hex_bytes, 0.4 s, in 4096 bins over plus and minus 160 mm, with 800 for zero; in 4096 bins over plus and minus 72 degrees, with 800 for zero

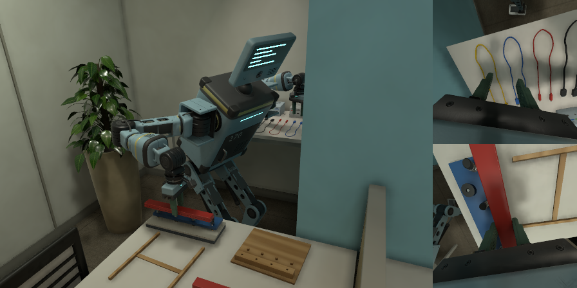R -177 687 1041, -1 100 -1, -41 -1 -91, 32. L 471 616 1929, 0 100 1, -61 -1 79, 50. Base. Camera 1547, -2 38 92, 100 5 0

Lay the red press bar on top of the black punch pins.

7FE64A893800800800D058008008008008008008AE800800800
